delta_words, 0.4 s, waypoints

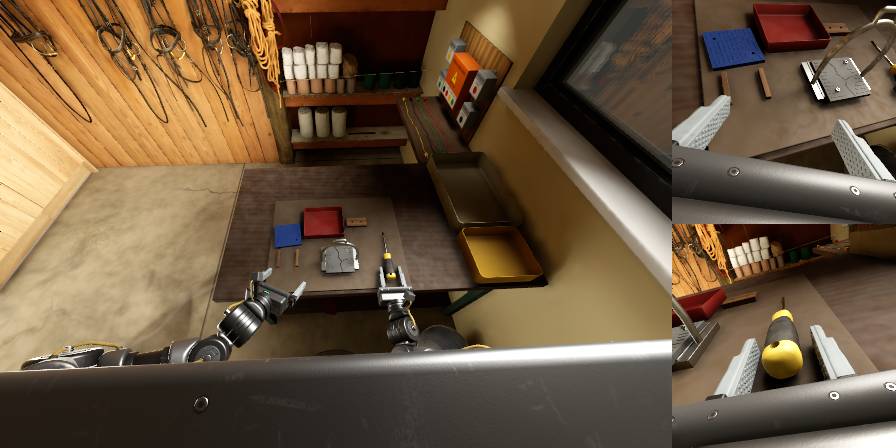R 196 796 343, -4 10 99, 100 0 4, 56. L -158 703 274, 31 57 76, 93 0 -38, 110. Base. Head -2 55. Camera 818, 0 82 57, 100 0 0

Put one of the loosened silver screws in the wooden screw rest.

R up 6 near 11 tipaway 0 L right 1 tipaway 0 B500500500
